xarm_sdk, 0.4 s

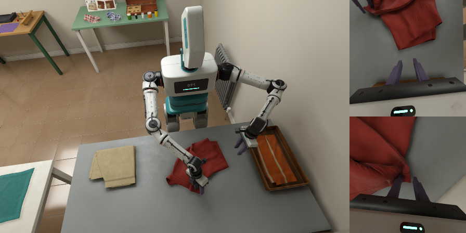R 654 -27 32, 31 10 -95, 77 56 31, 37. L 475 250 133, 9 -17 -98, -100 -2 -9, 39. Base. Camera 869 -157 1143, -58 4 -82, 12 99 -4
right.set_servo_cartesian([653.8, -27.5, 32.0, 161.7, 5.5, 124.6])
right.set_gripper_position(248)
left.set_servo_cartesian([474.8, 250.3, 132.7, -174.9, -9.8, -90.0])
left.set_gripper_position(258)
base.move(0.0, 0.0, 0.0)

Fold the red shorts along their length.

right.set_servo_cartesian([644.6, -42.4, 83.9, 162.0, 5.3, 124.0])
right.set_gripper_position(269)
left.set_servo_cartesian([474.7, 250.1, 132.7, -174.9, -9.8, -90.0])
base.move(-0.1, 0.0, 0.0)
